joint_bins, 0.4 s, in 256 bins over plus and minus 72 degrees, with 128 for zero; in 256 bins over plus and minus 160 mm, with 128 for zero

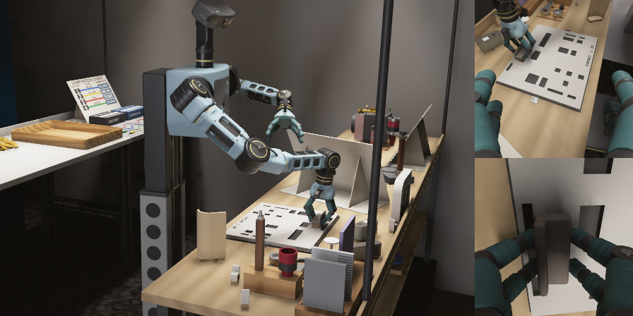R joints 47 5 -62 61 -133 88 56, 483 -22 7, -9 2 -100, -98 15 9, 26, tips 19 -21 130, 19 21 131, -19 21 131, -19 -21 131. L joints 105 117 -121 131 -48 61 -173, 306 246 233, 16 -83 -53, -98 -19 0, 112, tips 19 66 131, 19 -66 131, -19 -66 131, -19 66 131. Torso joints 793. Base. Camera 680 -2048 743, -23 94 -25, 97 24 2

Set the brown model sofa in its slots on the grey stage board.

125 131 125 136 123 125 133 25 128 128 128 128 128 128 128 128 128 128 128 128 128 128 128 128 128 128 128 255 128 128 128 128 128 128 128 128 128 128 128 128 128 128 128 128
